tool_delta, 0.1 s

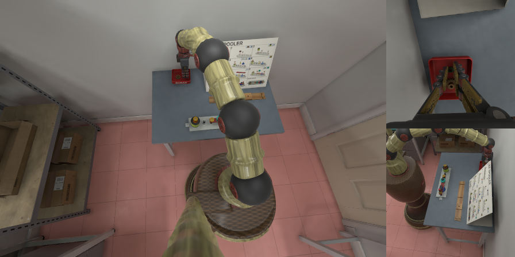R -51 870 737, 0 100 -1, 4 -1 -100, 14. Camera 903, 0 93 36, 100 0 0

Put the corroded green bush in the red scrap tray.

R500500505500500500495
